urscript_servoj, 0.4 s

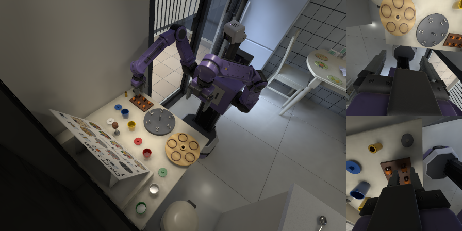R joints 163 16 -6 101 4 -71 103, 484 -356 58, 0 0 -100, -100 -7 0, 32. L joints 157 -1 35 53 38 -136 80, 482 82 323, 0 0 -100, 0 -100 0, 94. Torso joints 515. Base. Camera 1000 298 885, -52 -33 -79, -67 73 14
servoj([2.8450, 0.2868, -0.1078, 1.7658, 0.0660, -1.2427, 1.7915]) # right
rq_move(169) # right
servoj([2.7395, -0.0121, 0.6024, 0.9245, 0.6700, -2.3778, 1.3956]) # left
rq_move(0) # left
set_torso([0.515])
set_base([0.000, 0.000, 0.0000])

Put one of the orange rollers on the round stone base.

servoj([2.8018, 0.2923, -0.1158, 1.7945, 0.0315, -1.1539, 1.7628]) # right
servoj([2.7402, -0.0116, 0.6024, 0.9257, 0.6695, -2.3772, 1.3952]) # left
